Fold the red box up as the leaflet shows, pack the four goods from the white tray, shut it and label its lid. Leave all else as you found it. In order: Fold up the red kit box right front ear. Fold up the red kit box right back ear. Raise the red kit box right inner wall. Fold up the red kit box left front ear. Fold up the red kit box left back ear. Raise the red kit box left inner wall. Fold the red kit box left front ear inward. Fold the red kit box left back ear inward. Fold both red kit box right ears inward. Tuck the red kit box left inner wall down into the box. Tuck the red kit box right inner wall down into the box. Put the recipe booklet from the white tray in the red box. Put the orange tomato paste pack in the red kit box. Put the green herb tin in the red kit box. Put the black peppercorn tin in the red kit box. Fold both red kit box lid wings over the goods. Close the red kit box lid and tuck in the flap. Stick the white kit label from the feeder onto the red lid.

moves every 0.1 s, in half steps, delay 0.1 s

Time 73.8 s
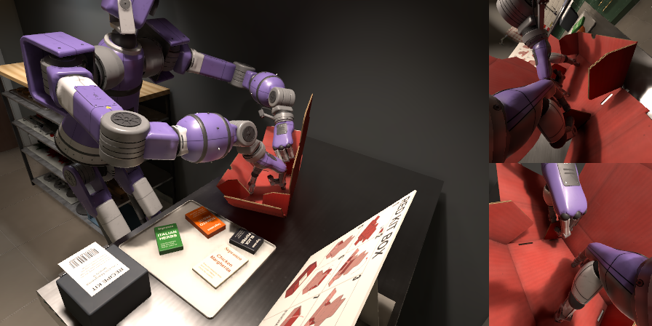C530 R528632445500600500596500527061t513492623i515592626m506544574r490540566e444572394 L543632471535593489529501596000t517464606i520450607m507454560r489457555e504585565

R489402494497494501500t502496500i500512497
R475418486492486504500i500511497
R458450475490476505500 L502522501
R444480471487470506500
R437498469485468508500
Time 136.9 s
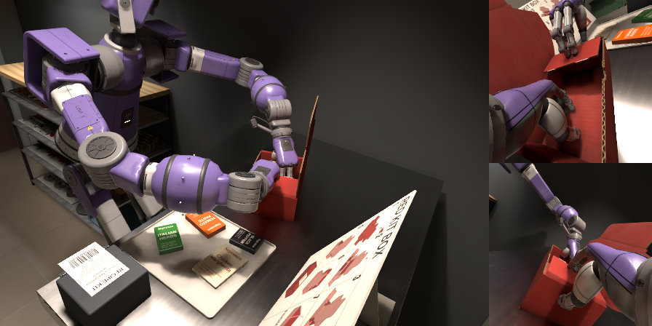C530 R521622423518588544535452581050t516516624i523579625m506581624r490540564e436586392 L536637455498600500469499595035t514480624i523431625m506430625r490459565e511578549

R508512507480494508500t500509499i500497500
R510514509476494509500t499502500i500501500m500501501r500501498
R510516508471492511500
R511518506471490511500m500501500r500501500
R508514501476490509500t499507499i500496500m500497500
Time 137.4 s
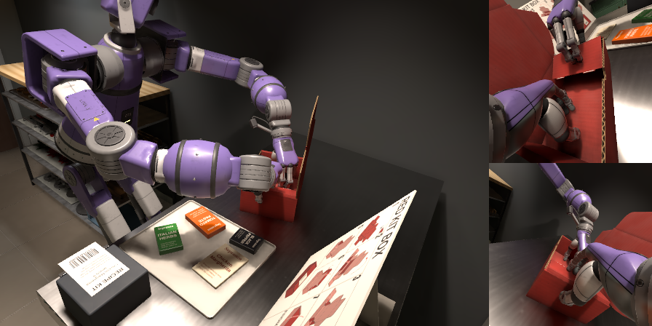C530 R521625423508597525532474591045t516518624i523577625m506579625r490541561e442580394 L536637455498600500469499595035t514480624i523430625m506429625r490459565e511578549

R505514497479492508500e520476511
R504514495479496508500m500497500r500499501
R503510497481500506500t499506500i500496500m500497500
R503510497484500505500m500497500
R502508494485500506500t500505499i500496499m500497499
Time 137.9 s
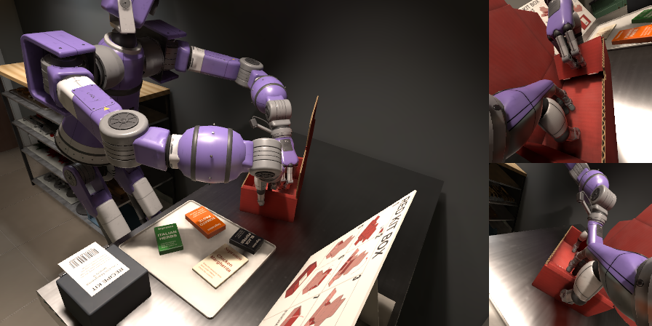C530 R521627422501600507530493595036t515523624i523573625m506575625r490540562e445575396 L536637455498600500469499595035t514480624i523430625m506429625r490459565e511578549

R502508494484500505500t500506499i500495499m500496499
R501506496481500506500i500495499
R503504497479500508500t500505499m500497500
R503504497479500508500t501506499i500495500m500496500
R502502494479498506500t501506499i500495499
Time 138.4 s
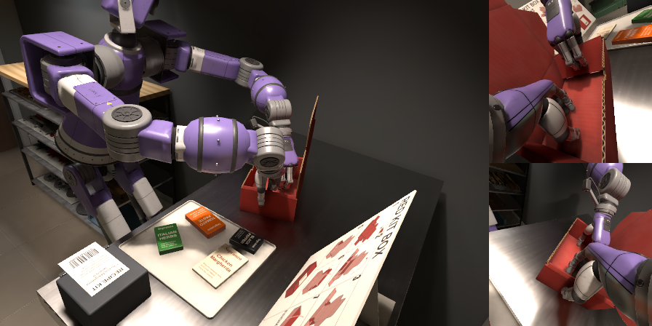C530 R521628421496599491530510595026t515529623i523570625m506571624r490540562e447572398 L536637455498600500469499595035t514480624i523430625m506429625r490459565e511578549

R502502494482500504500t501506499i499494499m500496499
R502502494484500505500t500505499i499493499m500495499
Rm500494498r500501499
Ri500493498
Rt500505499i500492498m500493498
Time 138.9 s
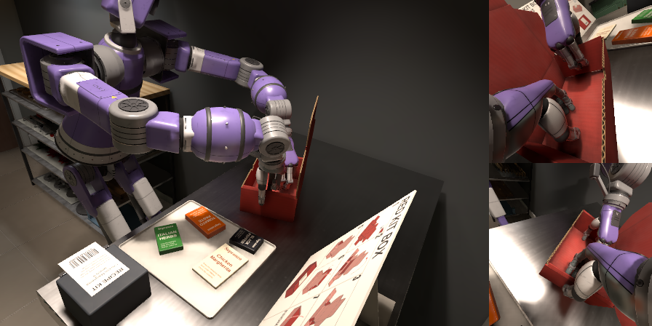C530 R521628420493597478528523593021t515532623i523567625m506568624r490541562e449570399 L536637455498600500469500595035t514479624i523430625m506429625r490459565e511578549

hold
hold
Rt501506498
Rt501507498i498492498m499493498
Rt501509498i498491498m499491498
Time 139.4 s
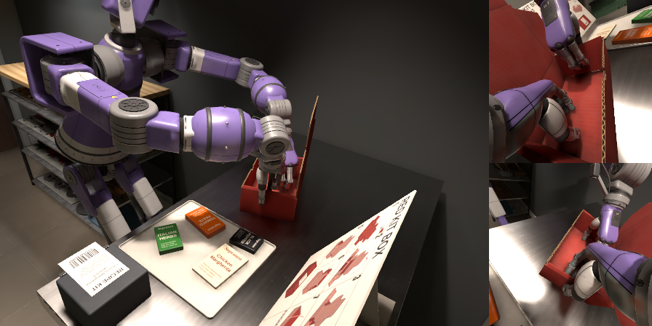C530 R521628420493597478529523593019t515533623i524566625m507568625r490541561e449570399 L536637455498600500470499595035t514479624i523430625m506429625r490459565e511578549

Rt501510497i499490498m499491497
Rt501511497i499489498m500490497r500500499
Rt502513496i499489497m500489496
R503506492507500498500t502514496i498488497
R501510492514500496500t502515495i498488496m499489495r500500499
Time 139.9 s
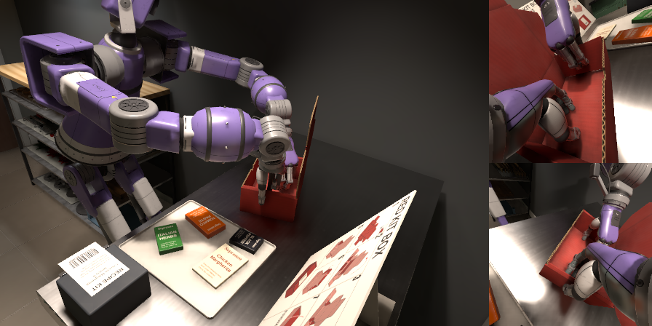C530 R521628420493598480528521593017t516534623i524565625m507566625r490541560e449570399 L536637455498600500470500595035t514479624i523430625m506429625r490459565e511578549

R501512492509500499500t502517494i498487496m499488495
R501512496495500503500t502517494i498486495r499501498
R503512497486500504500t502518494m500488496
R503514497486500504500t502519493m500488495r500501498
R503512497492500504500t502520493i499487496
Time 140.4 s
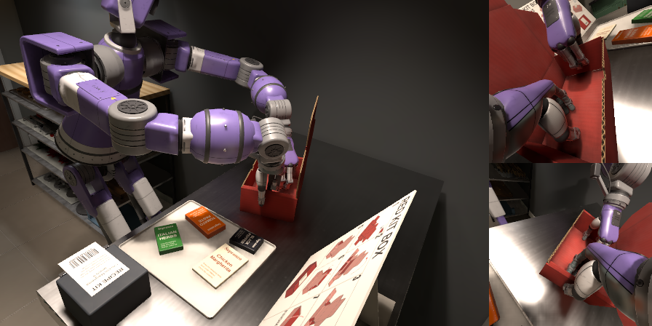C530 R521629420493597477528524593013t515535623i523562624m506563624r490542558e449570399 L536637455498600500469500595035t514479624i523430625m506429625r490459565e511578549

Rt502521492i499487496m499489495
Rt503523491m499488495
Rt503524490i498486495m499487495
Rt503525490
Rt503527489i497485495m499486494
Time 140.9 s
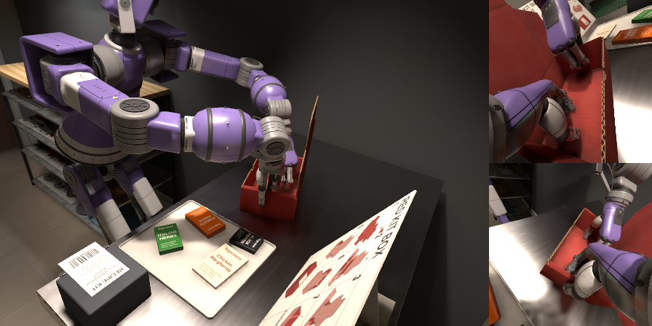C530 R521629420492597476528525593011t515535623i524561624m506562624r490543557e449570400 L536637455498600500469500595035t514479624i523430625m506429625r490459565e511578549

R503506492509500497500t503528488i497485494
R501504490523502493500i498484494
R501502490530502491500t504530486i498482493m500484492e481518481
R501502490533500490500e482518484
R501500492530500491500t504530486i496480492m499483492
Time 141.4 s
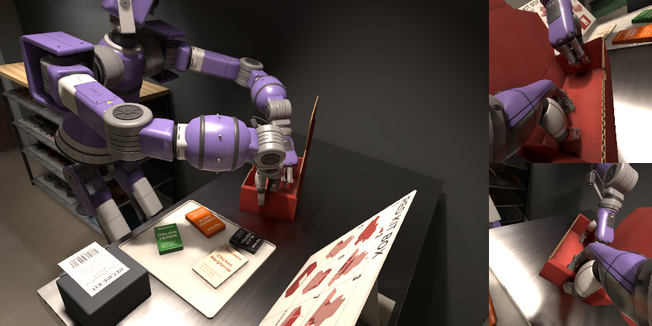C530 R521629419498600494529507595009t515537623i524561625m507561624r490543557e446573396 L536637455498600500469499595035t514480624i523430625m506429625r490459565e511578549

R501502492528500492500
R502502494520500496500t504532484i497480491r500500499
Rt505533483m500484491
R504504495504502499500t505534482m501483491
hold
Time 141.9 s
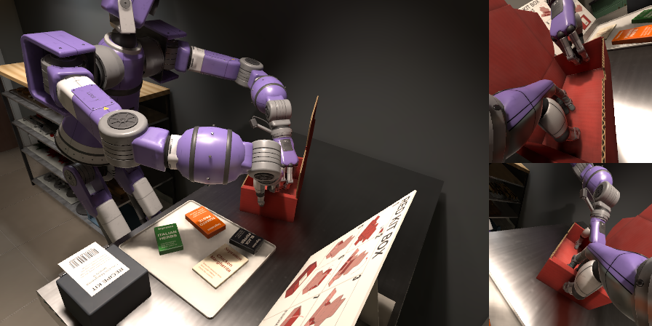C530 R521629419502600507529493595007t516537623i526559625m506559624r490544556e444576396 L536637455498600500469499595035t514479624i523430625m506429625r490459565e511578549

hold
hold
R501508498499500504500
R499512496494500504500
R499518496492500504500
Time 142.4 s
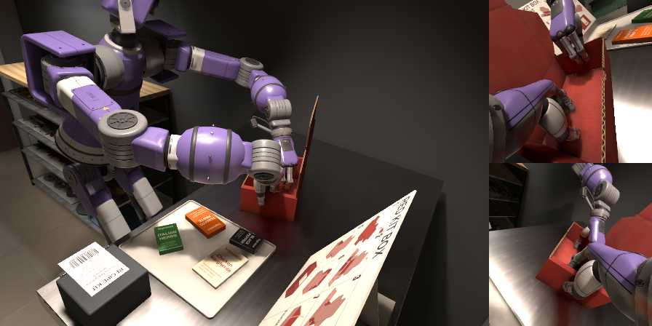C530 R521629419501600505530495595006t517537623i527558625m510559623r490543556e445576396 L536637455498600500469500595035t514479624i523430625m506429625r490459565e511578549

R499522496492500506500
R499528496492500506500
R497532495
R498536493t504535480i494484493m495486493
R498538493
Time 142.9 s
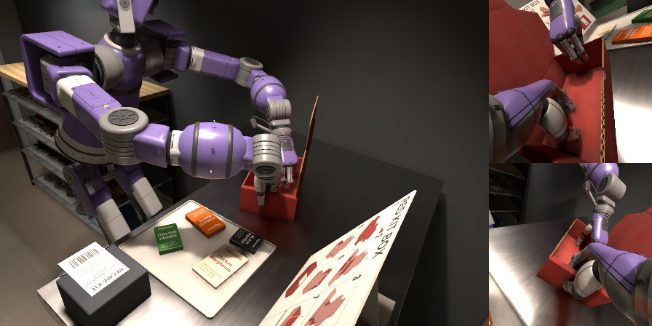C530 R521629419501600499529501596004t517538622i526557624m509558623r490544555e445575396 L536637456498600500469500595035t514479624i523429625m506428625r490459565e511578549

R498540493
hold
hold
hold
hold
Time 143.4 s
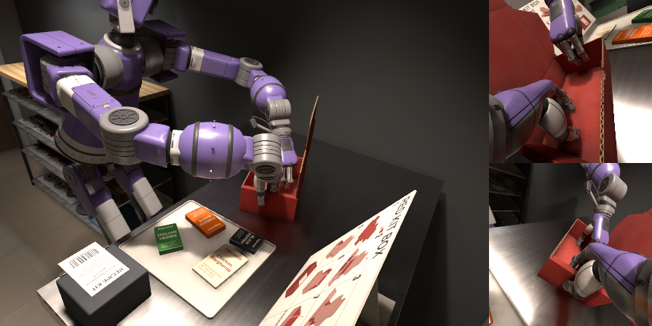C530 R521629419501600499528501596004t517538622i525557624m505557623r490544555e445575396 L536637456498600500469500595035t514479624i523429625m506428625r490459565e511578549

R499544496498502506500
R501546496496502507500
R501550498496504507500
R499552497496504507500
R499552496
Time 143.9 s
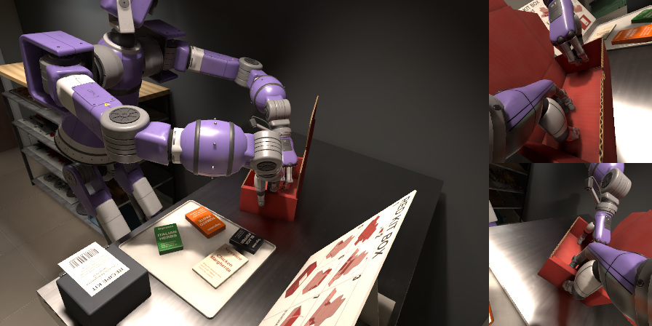C530 R521630419500600494529506595003t517539622i525556624m505556622r490543554e446574396 L536637456498600500469500595035t514478624i523429625m506428625r490459565e511578549

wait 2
R499552496t503532483i496487494m500489494r500500502
R499554496t502526488i497490496m500492496
R499556496t501522491i497492497m500495498
R499560496t501519493i498494498m499496499
R499560496t501517494i499496499m500498500
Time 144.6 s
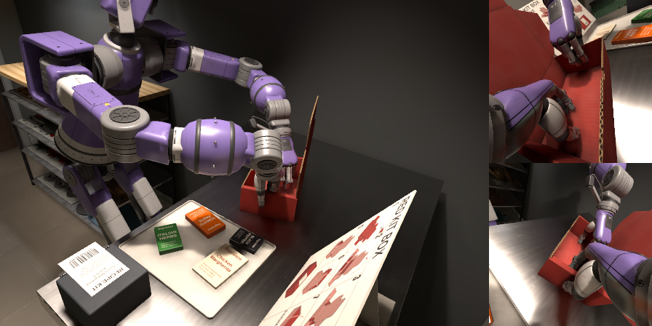C530 R521630419500600493529507595004t517536623i523555623m506555622r490543553e446574397 L536637456498600500469500595035t514478624i523429625m506428625r490459565e511578549

R498560493t501517494m500499500
Rt501517494i500498499
R508506496500500500500t501516494m500501500 L508506496
hold
Rm500499500
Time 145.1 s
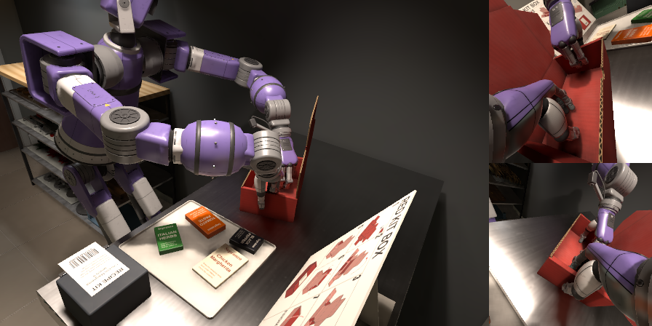C530 R522631419502599490528509596006t517536623i523556624m506557623r490543554e445575396 L536637455498600500469499595034t514478625i523429625m506428625r490459565e511578549

Rt500515495i499495499m500496499
hold
Rt500514496
R499508502t500507498i500498499m500499499r500500501 Lt501500500r500501501
R499506502t500500499i500501500m500501500r500500501 Lt501501500i500499500m500499500
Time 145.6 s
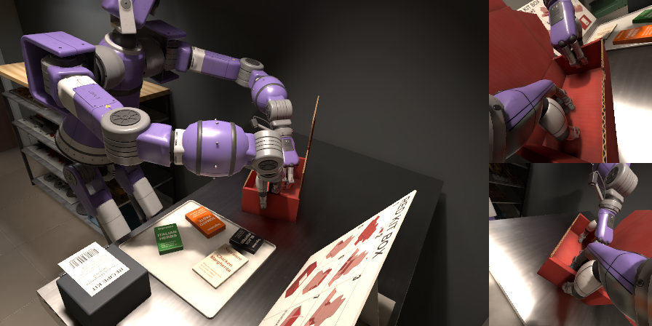C530 R522631419502600491529508595006t516535624i523556624m506556623r490543554e445575396 L537637455498600500469500595035t514479625i523428625m506428625r490460565e511578549

Rt500499499i500502500m500502500r500500501
R500504500t500499499i500502500m500502500r500500501 L500506500
R500472500501504503500t500499500i500503500m500503500r500500501 L499476502499496502500t501505499i500496500m500496500
R501430498502508501500t501497500i500504500m500504500r500499500 L499432502496492505500t501506499
R497412491502518501500t500493501i500508501m500508502r500498504e482456477 L503396503492490506500t500504500
R489430482502528501500t499497501i501504501m500504502r500497506e468464468 L502392507491488508500t500499500i500501500m500501500
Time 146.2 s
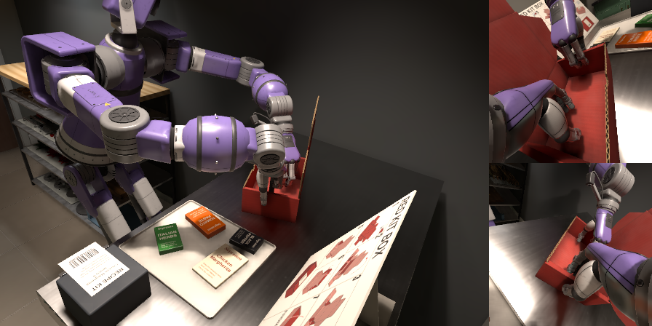C530 R523621419501600492533507594015t516531624i523560624m506561623r490543555e444569394 L537628455496600498466501594044t516483624i523424625m506424625r490460566e511574552

R483464474502536501500t499494501i501508501m500507502r500498508e459478463 L508416521488484511500t500494500i500505500m500505500
R483488469503538499500t499490500i500511500m500511500r500499506e454490462 L517444537485478514500
R482500467501538498500t500485500i500516500m500516500r500500504 L524464550482472517500i500505500m500505500
R481504468502538501500t500482500i500517500m500517500 L522478554481472519500t499497500i500505500m500505500
R482500467503540499500t500482500i500518500m500517500r500500502 L524482556481472519500
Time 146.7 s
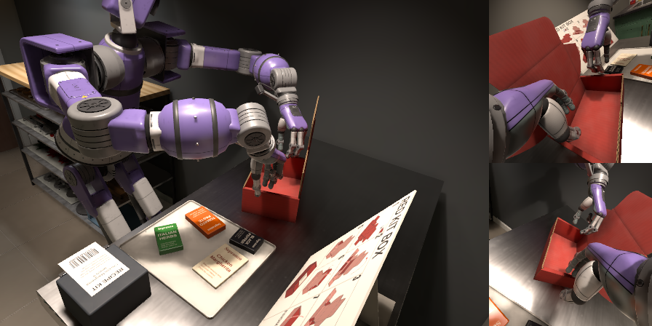C530 R518614411499600493560506579047t515516625i524578625m506578625r490540565e433566385 L540611463487598483449508585033t516478624i523430625m506430625r490460566e508570564

R482502467503540499500t500482500i500517500m500517500r500500501 L524484554482472517500t500497500
R480502466500538500500t500485500i500514500m500514500 L524484554482472517500t500499500m500499500e473494556
R480504466500538500500m500509500 L524482556482472517500t500497500i500502500m500502500e472490554
R481502468501538498500 L522482556482472517500t500498500i501500500m500500501
R480504466503540499500 L524482556481472519500t500497500i500502500m500502500
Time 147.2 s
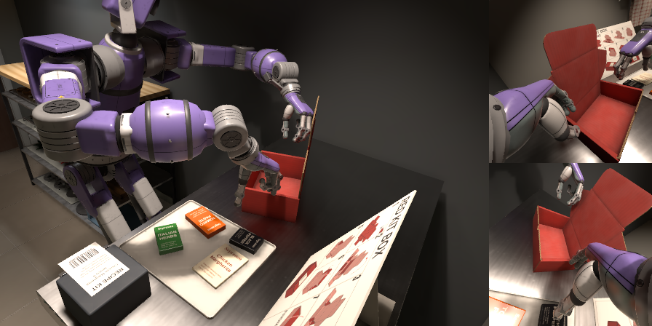C530 R513614403498600494584505554093t515493624i524601625m506600625r490540566e422564379 L546605476479591463428512568026t515475624i523434625m506433625r490460566e501569578

R480504466502540501500 L522484556481472519500t500499500i500499500m500499500
R481506468502540501500 L522484554482472517500
R481508468500540500500 L522484554480472517500m500499500
R481510468501538498500e470492490 L525484550480472517500
R480510466501540498500 L531484540482472517500
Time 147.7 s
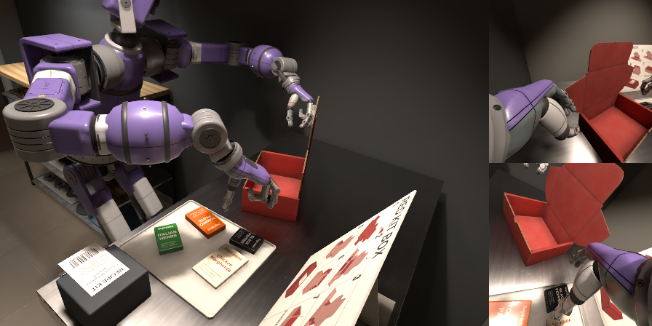C530 R508615395497600497598504521093t515493624i524601625m506601625r490540566e413563376 L551600489478579443412509546026t515473624i524433625m506433625r490460566e493568588

R480512466500540500500 L537486521482472517500
R482516467502540501500 L550488495482472517500
R482518467503540499500 L560490471482472517500
R481520468501538498500 L549492468486480512500
R481522468500538500500 L523498482
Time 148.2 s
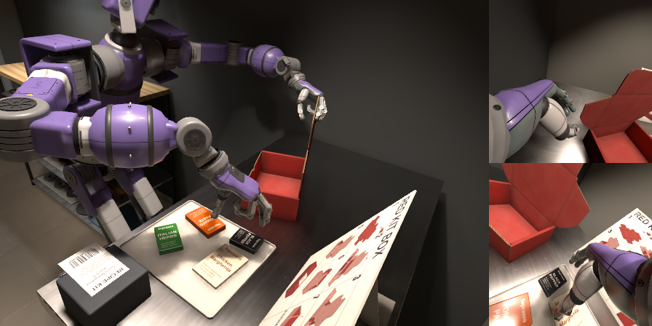C530 R503619386497600499599502487093t515493624i524601625m506601625r490540566e407563374 L563596489483565426403501523026t515473624i524433625m506433625r490460566e496569584

R480524470500540500500
R480524470500540500500
R481524468500540500500
R481524468503538499500e496504499
R481526468503538499500 L500500500e499494502
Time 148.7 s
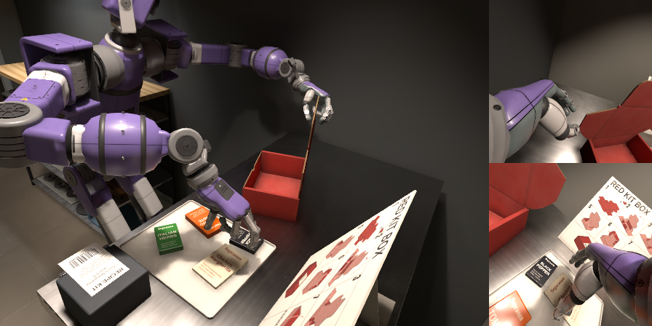C530 R499624378498600500589502454093t515493624i524601625m506601625r490540566e404566374 L565596488484564425402500521026t515473624i524433625m506433625r490460566e497569584

R481526468500540500500
R486518479500528500500
R492512491500512500500
hold
hold
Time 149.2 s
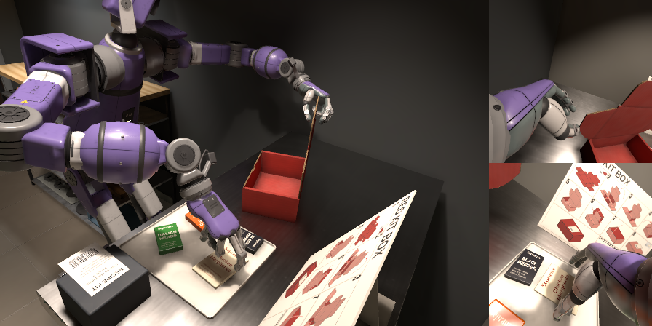C530 R495629373499600502576502435093t515493624i524601625m506601625r490540566e404567374 L565596488484564425402500521026t515473624i524433625m506433625r490460566e497568584

hold
hold
L499500502
R499498502
hold
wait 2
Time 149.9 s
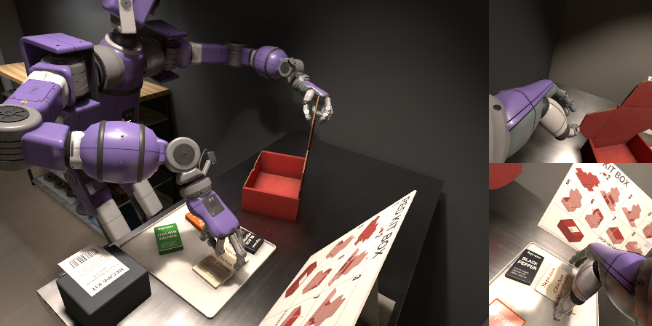C530 R495629374498600502576502435093t515493624i524601625m506601625r490540566e404567374 L564596488484564425402500521026t515473624i524433625m506433625r490460566e497568584

R498518499
R498536499
R497546501
R499544502
R499532502
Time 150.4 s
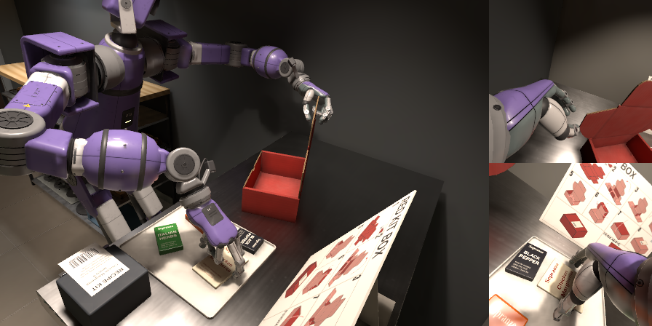C530 R495636374498600502576502435093t515493624i524601625m506601625r490540566e404570374 L565596488484564425402500521026t515473624i524433625m506433625r490460566e497568584

R499522502
R497518501
Rt500504500i500495500m500493501
hold
Rt500504500i500495500
